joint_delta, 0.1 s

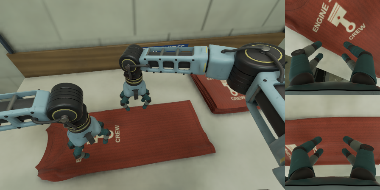R joints 93 19 -100 85 -86 81 -24, 489 -37 109, -1 -1 -100, 0 -100 1, 51, tips 18 -34 131, 19 34 131, -19 34 131, -19 -34 131. L joints 90 48 -96 132 -94 86 28, 338 124 117, 0 0 -100, 56 -83 -1, 52, tips 18 34 131, 19 -34 131, -19 -34 131, -19 34 131. Torso joints 679. Base. Head -9 49. Camera 131 -11 576, 65 -10 -75, -15 -99 0

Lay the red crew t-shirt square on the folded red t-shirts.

R487466497468491487508501t500500500i500500500m500499500r500500500 L488437495487482489456501t500500500i500500500m500500500r500500500 B500500500
